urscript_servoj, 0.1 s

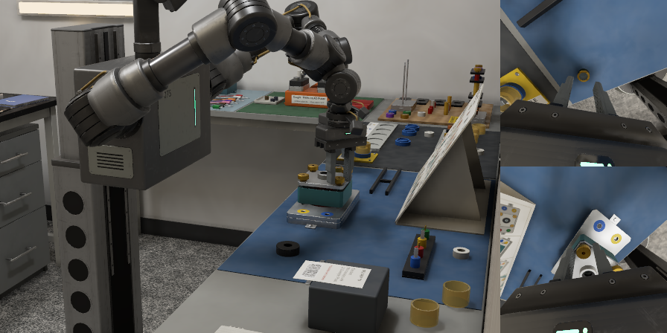R joints 126 -9 -127 84 -51 40 46, 526 17 100, -1 -1 -100, -64 -76 1, 35. L joints 132 54 -135 124 -69 14 -65, 424 392 50, 0 0 -100, -62 -79 0, 38. Torso joints 576. Base. Camera 908 -1486 566, -36 89 -28, 93 37 0
servoj([2.2065, -0.1623, -2.2086, 1.4729, -0.8859, 0.6977, 0.7987]) # right
rq_move(175) # right
servoj([2.3075, 0.9431, -2.3602, 2.1619, -1.2127, 0.2477, -1.1366]) # left
rq_move(166) # left
set_torso([0.576])
set_base([0.000, 0.000, 0.0000])

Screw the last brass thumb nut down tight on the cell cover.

servoj([2.2145, -0.1659, -2.2234, 1.4767, -0.8603, 0.7042, 0.2879]) # right
set_base([0.000, 0.000, -0.0004])
